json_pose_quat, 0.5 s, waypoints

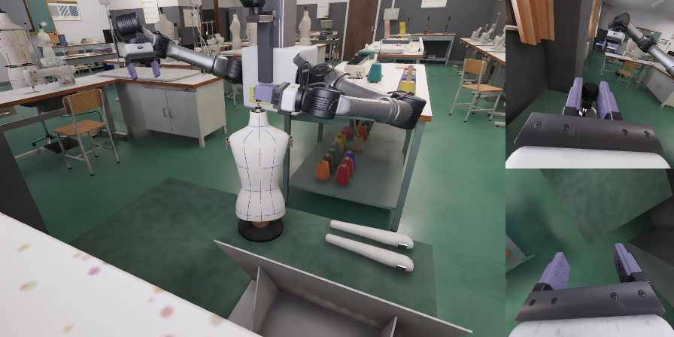R 541 -229 483, 8 34 -94, 98 -21 1, 74. L 522 272 473, 32 -94 14, -95 -32 0, 25. Base. Camera 1167 736 647, -70 -54 -46, -60 80 -3
{"right": {"position": [0.541, -0.229, 0.483], "rotation": [0.109, -0.764, -0.620, -0.142], "gripper": 0.074}, "left": {"position": [0.522, 0.272, 0.473], "rotation": [0.438, 0.534, -0.384, 0.613], "gripper": 0.025}, "base": [0.000, 0.000, 0.000]}

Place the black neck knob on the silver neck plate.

{"right": {"position": [0.541, -0.230, 0.482]}, "left": {"position": [0.523, 0.272, 0.463], "gripper": 0.000}}
